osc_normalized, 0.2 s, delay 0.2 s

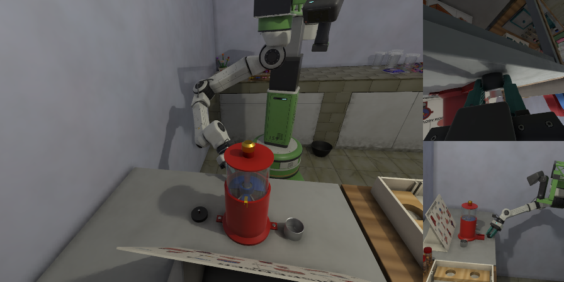R 774 28 21, 35 68 -65, -88 47 1, 35. Base. Camera 1300 225 536, -73 -45 -51, -48 87 -7

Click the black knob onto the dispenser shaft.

[-0.005, 0.011, 0.076, -0.216, 0.056, 0.325, 0.99, 0.000, 0.000, 0.000]
